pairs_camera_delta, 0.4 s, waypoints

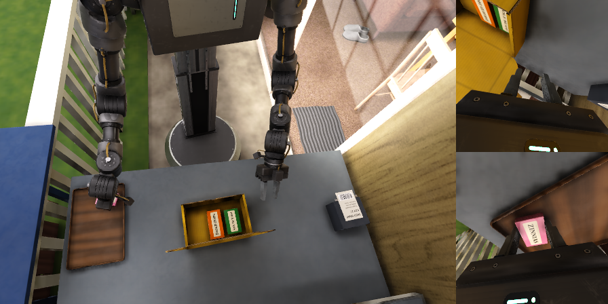R -469 188 975, -31 35 88, -11 91 -40, 51. L 152 163 905, -7 96 29, 91 -5 41, 40. Base. Camera 1023, 8 -40 -91

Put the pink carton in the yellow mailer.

R: position x=+24 y=-21 z=-69 rotation rx=+0.1 ry=-4.6 rz=-6.2 grip=-2 | L: position x=+0 y=+0 z=+0 | base forward=+0 left=+0 turn_left=+0.0
